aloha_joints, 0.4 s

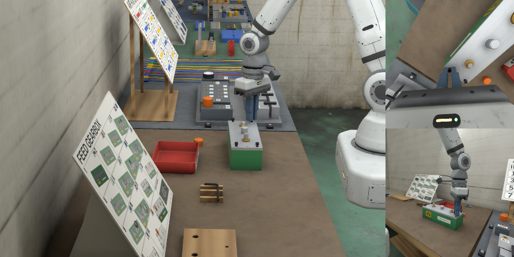R joints 26 19 129 -1 32 -165, 414 -177 85, 0 -1 -100, 65 76 -1, 8. Torso joints 525. Base. Camera 408 1660 672, 9 -94 -33, -99 -10 1
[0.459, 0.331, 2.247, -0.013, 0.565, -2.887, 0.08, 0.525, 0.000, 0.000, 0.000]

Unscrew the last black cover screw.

[0.459, 0.333, 2.247, -0.008, 0.561, -2.892, 0.20, 0.525, 0.000, 0.000, 0.000]
